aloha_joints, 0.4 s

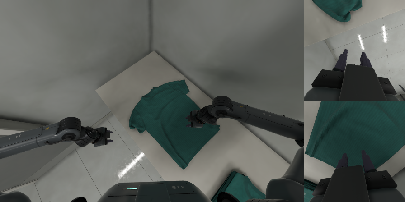R joints 68 64 -96 125 -66 -19 60, 327 -255 169, 2 14 -99, 100 -9 1, 44. L joints 83 72 -122 138 -56 -25 65, 245 269 170, 2 -14 -99, -98 -17 1, 42. Torso joints 559. Base. Camera 216 -2 866, 36 -1 -93, -3 -100 0
[1.454, 1.263, -2.125, 2.403, -0.969, -0.438, 1.142, 0.45, 1.189, 1.125, -1.679, 2.184, -1.149, -0.330, 1.048, 0.47, 0.559, 0.000, 0.000, 0.000]

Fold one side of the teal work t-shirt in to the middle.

[1.454, 1.266, -2.126, 2.404, -0.970, -0.438, 1.140, 0.45, 1.188, 1.126, -1.680, 2.187, -1.149, -0.331, 1.050, 0.47, 0.559, -0.005, 0.013, -0.072]
